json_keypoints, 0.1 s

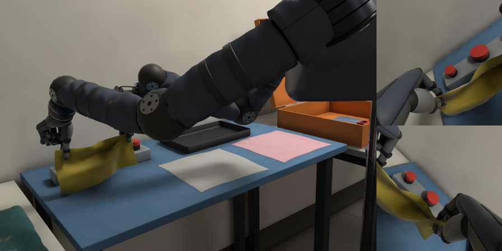R 587 -131 120, 7 -6 -100, 85 -51 9, 0, tips 15 39 123, 16 55 124, 7 45 63, -10 43 56, -22 42 51. L 712 10 118, 7 -6 -100, -78 61 -9, 0, tips 16 -40 125, 18 -53 126, 7 -45 63, -10 -43 56, -22 -42 51. Base. Camera 163 877 441, 22 -94 -26, -98 -21 -6
{"right": {"points": [577.9, -123.6, 239.9, 578.0, -126.0, 119.5, 595.1, -136.3, 121.4], "thumb": [15.3, 39.4, 123.2], "index": [16.3, 55.1, 123.9], "middle": [6.5, 45.1, 62.7], "ring": [-9.9, 42.6, 56.3], "little": [-21.7, 41.7, 51.1]}, "left": {"points": [704.1, 17.4, 238.0, 704.4, 16.6, 117.6, 720.1, 4.3, 119.4], "thumb": [15.6, -39.5, 125.5], "index": [17.9, -53.0, 126.2], "middle": [6.7, -44.8, 63.0], "ring": [-10.4, -43.1, 56.1], "little": [-22.0, -42.0, 50.8]}, "base": [0.0, 0.0, 0.000]}

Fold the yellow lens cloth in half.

{"right": {"points": [564.4, -111.9, 223.4, 567.7, -116.3, 103.1, 584.7, -126.6, 105.6], "thumb": [16.5, 52.9, 118.1], "index": [17.9, 43.2, 119.0], "middle": [6.4, 45.2, 63.2], "ring": [-10.0, 42.7, 56.0], "little": [-21.3, 41.8, 51.2]}, "left": {"points": [690.6, 29.1, 222.4, 694.1, 25.1, 102.1, 709.7, 12.9, 104.6], "thumb": [16.6, -60.0, 117.6], "index": [19.8, -32.6, 117.8], "middle": [6.7, -44.3, 63.3], "ring": [-10.6, -43.4, 56.0], "little": [-21.6, -42.0, 50.8]}}
